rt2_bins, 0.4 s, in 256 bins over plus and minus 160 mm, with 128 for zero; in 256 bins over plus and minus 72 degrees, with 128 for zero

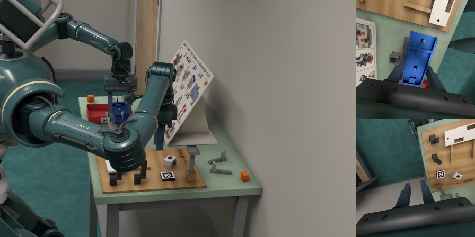R 368 -302 190, 0 -1 -100, 28 96 -1, 26. L 428 128 110, 0 -1 -100, -97 26 0, 56. Base. Camera -293 -1592 930, 44 80 -41, 89 -46 7

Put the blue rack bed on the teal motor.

0 128 128 128 128 128 128 194 128 128 128 128 128 128 91 128 128 128
